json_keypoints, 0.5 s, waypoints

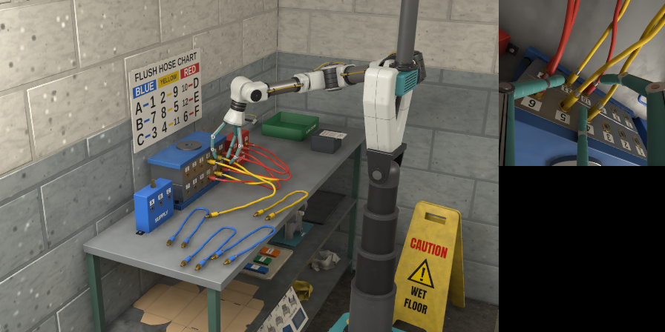R 667 -13 128, 17 19 -97, -26 95 15, 61, tips 0 -38 199, 34 19 199, -29 18 199. Base. Camera -649 1847 1027, 50 -78 -38, -84 -54 1
{"arm": {"points": [646.1, -36.6, 243.8, 677.1, -51.7, 122.0, 656.2, 25.4, 133.9], "thumb": [0.0, -37.5, 199.3], "index": [33.6, 19.1, 199.0], "middle": [-28.9, 18.3, 199.1]}, "base": [0.0, 0.0, 0.000]}

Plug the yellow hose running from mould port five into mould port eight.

{"arm": {"points": [595.0, 38.9, 274.2, 635.3, 35.4, 154.5, 592.4, 101.3, 164.3], "thumb": [0.0, -36.4, 199.3], "index": [30.7, 17.6, 199.2], "middle": [-31.6, 17.7, 198.9]}, "base": [-0.1, 0.1, 0.000]}
